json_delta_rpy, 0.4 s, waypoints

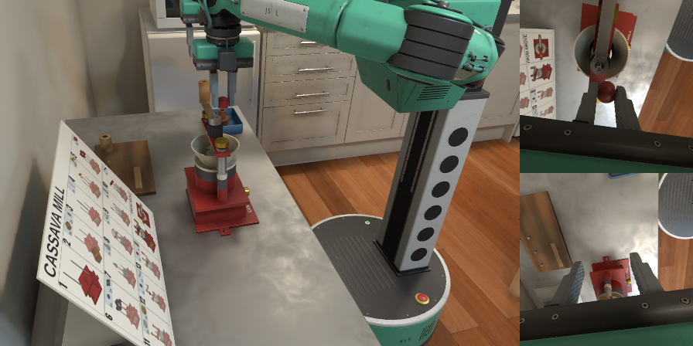R 613 -37 312, 0 0 -100, -100 -4 0, 60. L 618 221 292, 0 0 -100, -100 -3 0, 22. Camera 772 1031 655, -24 -80 -55, -97 26 5

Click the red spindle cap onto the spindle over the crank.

{"right": {"position": {"x": -0.3, "y": -0.2, "z": 0.7}}, "left": {"position": {"x": 13.8, "y": -27.8, "z": -8.1}, "grip": 0.00}}
